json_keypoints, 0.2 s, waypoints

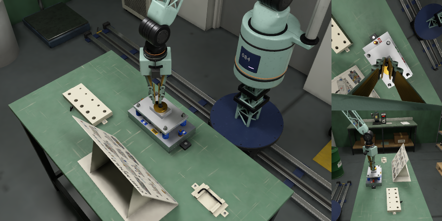R 753 -32 153, 1 -1 -100, -76 65 -1, 12. Base. Camera 1390 741 1198, -44 -50 -75, -74 67 -1
{"arm": {"points": [752.1, -31.5, 272.6, 764.9, -42.4, 152.8, 740.9, -21.9, 152.5]}, "base": [0.0, 0.0, 0.000]}

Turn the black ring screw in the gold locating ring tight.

{"arm": {"points": [754.1, -33.7, 272.6, 769.7, -43.5, 152.6, 738.7, -23.3, 152.6]}, "base": [0.0, -0.4, 0.000]}
